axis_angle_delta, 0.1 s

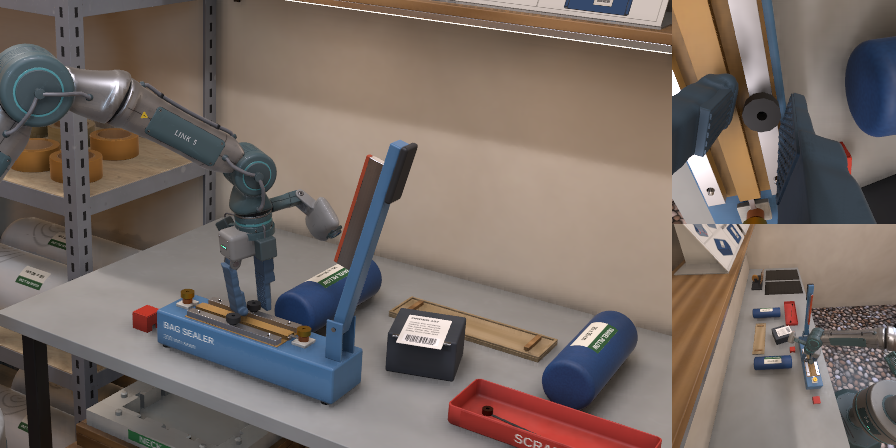R 448 -428 97, 9 -7 -99, 78 -62 12, 33. Base. Camera -1102 -1032 854, 90 28 -34, 31 -95 4

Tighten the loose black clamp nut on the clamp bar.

position: 0.3 0.7 -0.1; rotation: 0.01 -0.01 1.00 30.5
base: 0.0 0.0 0.0
